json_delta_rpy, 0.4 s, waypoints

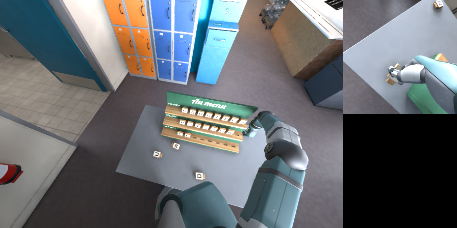R 618 388 33, 30 52 -80, -40 -69 -60, 0, tips 53 58 112, 20 42 64, 4 51 120. Base. Head 70 58. Camera -36 238 828, 18 50 -84, 94 -34 0

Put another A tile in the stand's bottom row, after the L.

{"arm": {"position": {"x": -7.4, "y": -13.2, "z": 26.5}, "rotation": {"roll": 1.3, "pitch": -2.5, "yaw": 6.1}, "thumb": {"thumb_x": -4.9, "thumb_y": 2.3, "thumb_z": 0.5}, "index": {"index_x": 0.0, "index_y": 0.7, "index_z": -0.7}, "middle": {"middle_x": 0.4, "middle_y": -1.9, "middle_z": -1.0}}, "base": {"forward": 0.1, "left": 0.0, "turn_left": 0.0}, "head": {"pan": -0.1, "tilt": 0.0}}
